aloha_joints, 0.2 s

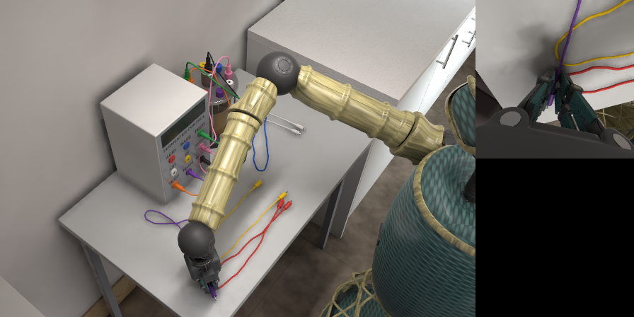R joints 111 2 68 96 -66 -72 -46, 607 225 21, -8 -7 -99, -75 -65 10, 12. Torso joints 460. Base. Camera 357 805 1283, 19 -62 -76, -95 -31 2
[1.932, 0.037, 1.190, 1.681, -1.147, -1.262, -0.802, 0.11, 0.460, 0.000, 0.000, 0.000]

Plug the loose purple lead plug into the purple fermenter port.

[1.945, 0.009, 1.199, 1.683, -1.134, -1.259, -0.775, 0.00, 0.460, 0.000, 0.000, 0.000]
